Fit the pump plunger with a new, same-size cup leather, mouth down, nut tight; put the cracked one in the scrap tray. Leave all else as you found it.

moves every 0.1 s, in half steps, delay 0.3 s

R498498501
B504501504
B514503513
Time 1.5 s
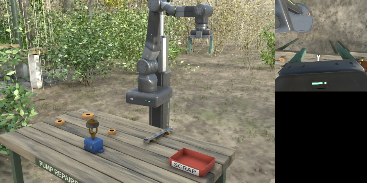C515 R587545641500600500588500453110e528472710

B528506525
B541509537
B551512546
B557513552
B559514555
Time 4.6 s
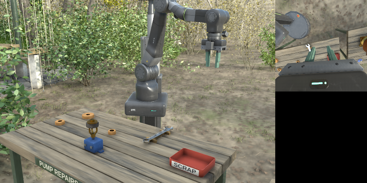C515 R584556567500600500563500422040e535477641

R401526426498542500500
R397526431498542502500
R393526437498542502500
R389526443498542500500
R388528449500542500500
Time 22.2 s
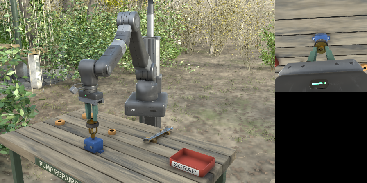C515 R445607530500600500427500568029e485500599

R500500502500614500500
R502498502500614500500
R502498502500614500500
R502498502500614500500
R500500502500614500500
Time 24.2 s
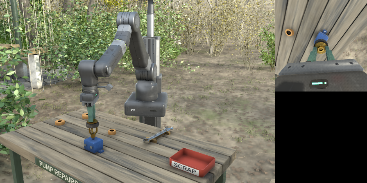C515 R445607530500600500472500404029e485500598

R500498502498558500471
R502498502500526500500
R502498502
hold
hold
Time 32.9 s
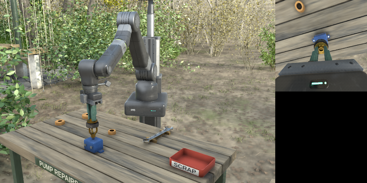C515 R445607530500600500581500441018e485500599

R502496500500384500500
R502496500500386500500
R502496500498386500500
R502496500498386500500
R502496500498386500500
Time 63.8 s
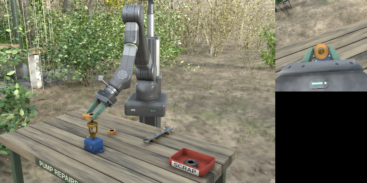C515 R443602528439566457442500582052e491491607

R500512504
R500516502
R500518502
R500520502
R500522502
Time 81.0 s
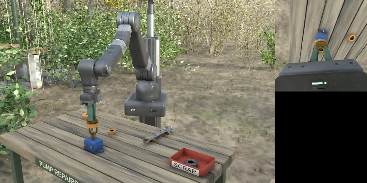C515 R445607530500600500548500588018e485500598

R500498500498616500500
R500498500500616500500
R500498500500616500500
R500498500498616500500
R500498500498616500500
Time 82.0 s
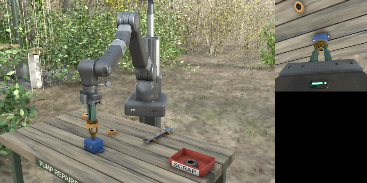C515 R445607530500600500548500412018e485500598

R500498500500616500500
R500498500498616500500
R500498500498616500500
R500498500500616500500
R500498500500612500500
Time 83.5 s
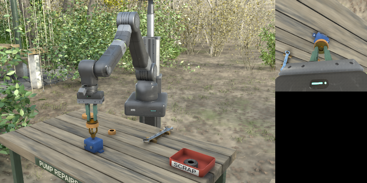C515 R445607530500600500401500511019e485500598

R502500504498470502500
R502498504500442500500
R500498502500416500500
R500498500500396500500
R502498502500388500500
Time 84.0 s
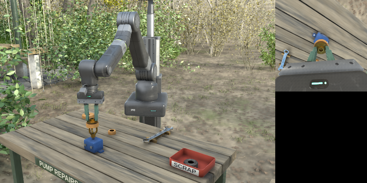C515 R445607530500600499400499496029e485500599

R502498502500386500500
R502498502500386500500
R500498502500386500500
R500500502500386502500
R502500502500384502500
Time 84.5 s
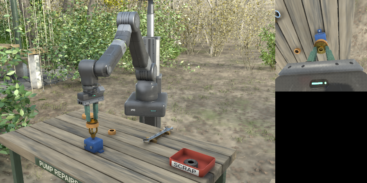C515 R445607530500600500449500414029e485500599

R502498502500384500500
R500498502500386500500
R500498502500386500500
R502498502502386500500
R502498502500386502500
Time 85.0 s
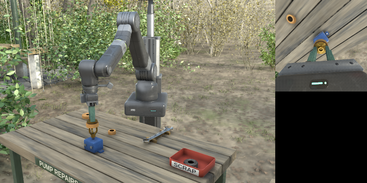C515 R445607530500600500551500414029e485500599

R502498502500386502500
R502498502500386500500
R500498500500386500500
R500498502500386500500
R500498502500386500500
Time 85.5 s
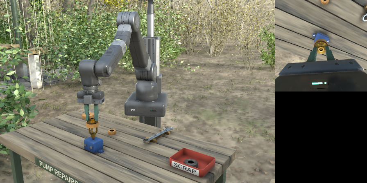C515 R445607530500600500600500504029e485500598

R502498502500386500500
R502500502500386502500
R502498502500386502500
R500498502500388500500
R500498502500404500500
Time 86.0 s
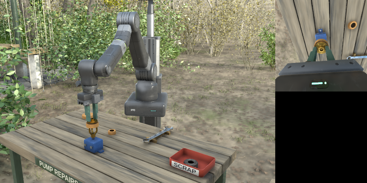C515 R445607530500600500545500589029e485500598

R500498502500426500471
R502498502500458500500
hold
hold
R502500502500506500500
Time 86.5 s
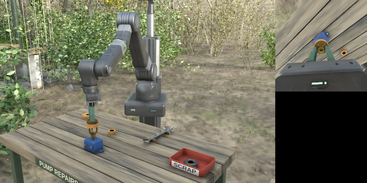C515 R445607530500600500461500592029e485500598

R502500502500530500500
R502500502498558500500
R502500502498584500500
R502500500500604500500
R502500500500612500500
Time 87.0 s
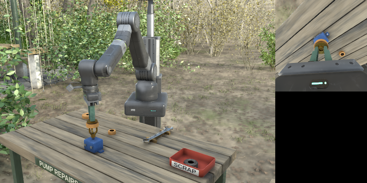C515 R445607530500600500474500596018e485500599

R502500500500614500500
R502500500498616500500
R502500500498616500500
R502500500498614500500
R502500500498614500500
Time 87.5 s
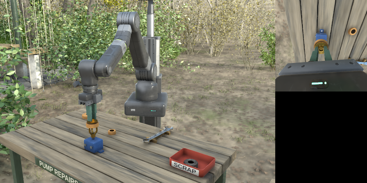C515 R445607530500600500566500575018e485500598

R502500500498614500500
R500500500498614500500
R500500500498614500500
R500500500498614500500
R500500500498616500500
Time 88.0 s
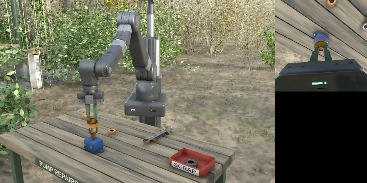C515 R445607530500600500598500478018e485500598

R500500500498616500500
R500498500498614500500
R500498500498614500500
R500498500498614500500
R500498500498614500500
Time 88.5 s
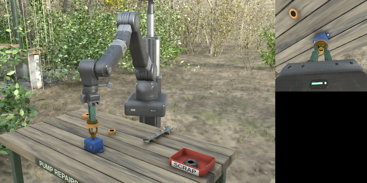C515 R445607530500600500527500404018e485500598

R500498500498614500500
R500498500498616500500
R500498502498616500500
R500498502500612500500
R500498502500594500500
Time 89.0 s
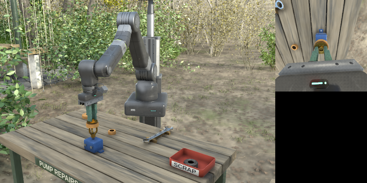C515 R445607530500600500428500430018e485500598

R500498502500572500500
R500498502500542500500
hold
hold
hold
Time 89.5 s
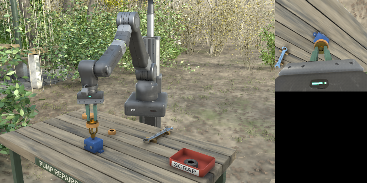C515 R445607530500600500400500508018e485500598

R500498502500500502511
hold
R500498502500500500500
hold
hold
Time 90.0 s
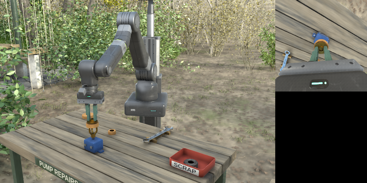C515 R445607530500600500401500511018e485500598

hold
R502500502500484500500
R502500502500458500500
R502498502500428500500
R502498502500404500500
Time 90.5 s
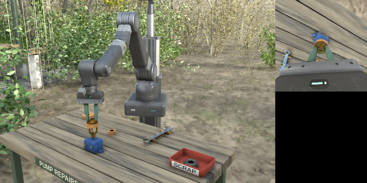C515 R445607530500600500400500506029e485500598

R502498502500392500500
R502498502500386500500
R500498502500386500500
R500498502500386500500
R500498502500386500500
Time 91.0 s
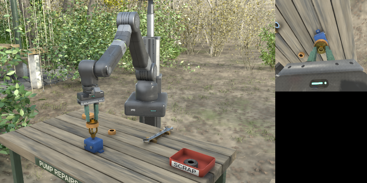C515 R445607530500600500432500427029e485500598

R502498502500386500500
R502498502500386500500
R502500502500386500500
R500500502500386500500
R500498502500384500500
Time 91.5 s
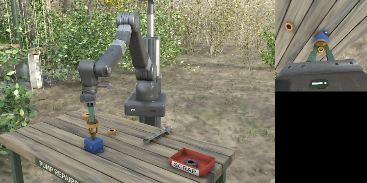C515 R445607530500600500531500405029e485500598

R500498502500384500500
R502498502500386500500
R502498502500386500500
R502498502500386500500
R500498500500386502500
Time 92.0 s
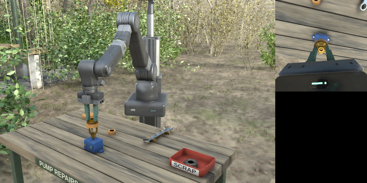C515 R445607530500600500598500482029e485500598

R500498500500386502500
R502498502500386500500
R502498502500386500500
R500498502500386500500
R502500502500386500500
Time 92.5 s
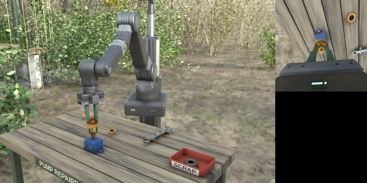C515 R445607530500600500563500578029e485500598

R502500502500396500500
R502498502500414500500
R500498502500442500471
R500498502500474500500
hold
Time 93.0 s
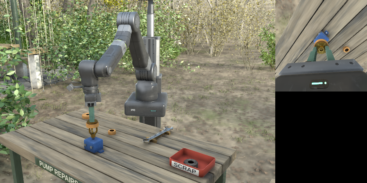C515 R445607530500600500470500596029e485500598

R502498500498500500500
hold
hold
R502498502500516500500
R502498502500544500500
R502498502498572500500
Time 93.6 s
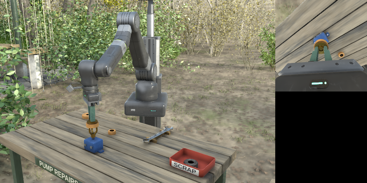C515 R445607530500600500459500591018e485500598

R502498500498596500500
R502498500500610500500
R502498500500614500500
R502498500498614500500
R502498500498614500500
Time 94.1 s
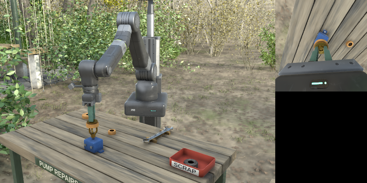C515 R445607530500600500529500596018e485500598

R502498500498614500500
R502498500498614500500
R502498500498614500500
R500498500498616500500
R500498500498616500500
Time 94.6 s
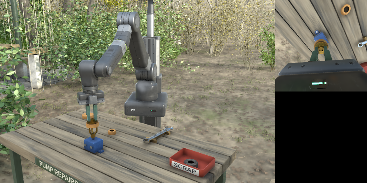C515 R445607530500600500598500521018e485500598

R500498500498614500500
R500498500498614500500
R500498500498614500500
R500498500498614500500
R500498500498616500500
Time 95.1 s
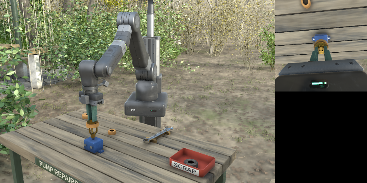C515 R445607530500600500565500424018e485500598

R500498500498616500500
R500498500498614500500
R500498500498614500500
R500498500498614500500
R500498500498614500500
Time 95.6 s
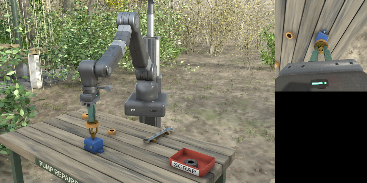C515 R445607530500600500464500407018e485500598

R500498502500614500500
R500498502500604500500
R500498502500586500500
R500498502500558500500
R500498502500528500500
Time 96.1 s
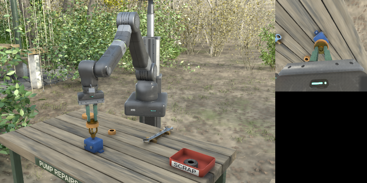C515 R445608530500600500401500484018e485500598

hold
hold
R500498502500498502511
hold
R500498502500500500500
hold
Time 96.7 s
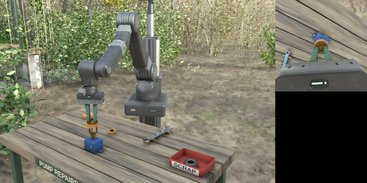C515 R445608530500600500401500511018e485500598

hold
R502498502
R502498502500494500500
R502498502500472500500
R502498502500444500500
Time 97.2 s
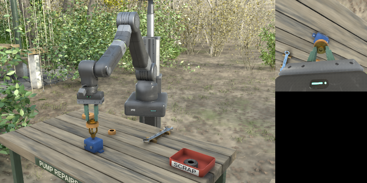C515 R445607530500600500401500511029e485500598

R502498502500414500500
R502498502500396500500
R500500502500388500500
R500500502500386500500
R500498502500386500500
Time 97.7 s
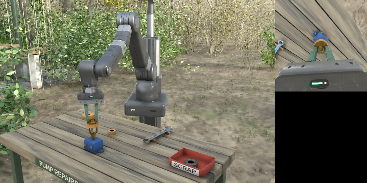C515 R445607530500600500408500462029e485500598

R502498502500386500500
R502498502500386500500
R502498502500386500500
R500498502500386500500
R500498502500384500500
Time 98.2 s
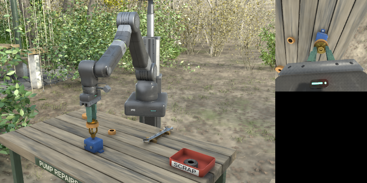C515 R445608530500600500489500401029e485500598

R502498500500384500500
R502498500500386500500
R502500502500386500500
R500500502500386500500
R500498502500386500500
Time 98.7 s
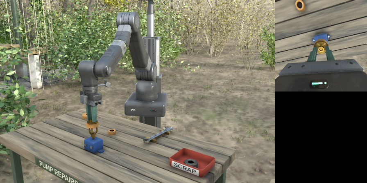C515 R445607530500600500582500443029e485500598

R500498502500386502500
R502498502500386502500
R502498502500386500500
R502498502500386500500
R500498502500386500500
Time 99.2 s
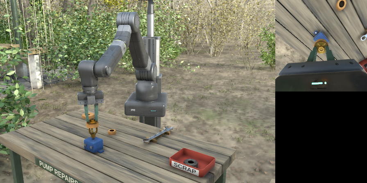C515 R445608530500600500589500545029e485500598

R500498502500386500500
R500498502500388500500
R502498502500404500500
R502498502500426500471
R502498502500460500500
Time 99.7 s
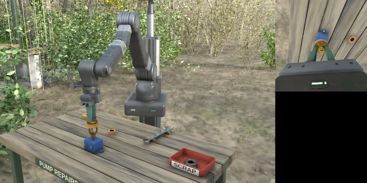C515 R445607530500600500504500600029e485500598

R502498502498486500500
hold
R500498502
hold
R500498500500506500500
